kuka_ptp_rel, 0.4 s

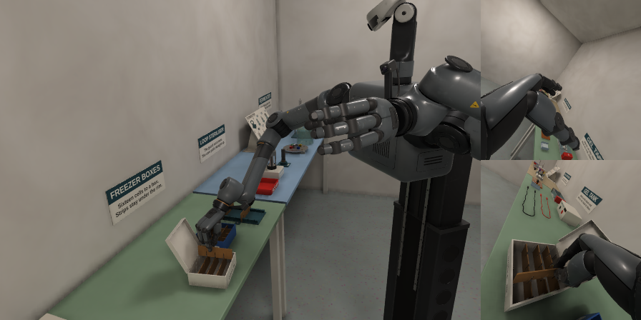R joints 43 59 -82 88 15 -15 67, 615 -198 89, 11 10 -99, 90 41 14, 0, tips 17 39 123, 24 50 124, 6 45 64, -14 43 57. L joints -33 75 64 141 -143 58 -49, 485 350 634, 94 -31 -17, -34 -91 -24, 96, tips 17 13 122, 29 -106 123, 6 -107 125, -18 -107 121. Torso joints 780. Camera 711 795 757, -21 -92 -33, -97 25 -7

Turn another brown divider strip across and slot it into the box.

R: PTP_REL {A1 2.44, A2 -1.02, A3 -3.27, A4 -2.40, A5 4.11, A6 1.85, A7 -0.87}
R: GRIP(0.6)
L: PTP_REL {A1 -0.02, A2 -0.06, A3 0.05, A4 0.02, A5 0.03, A6 -0.01, A7 -0.04}
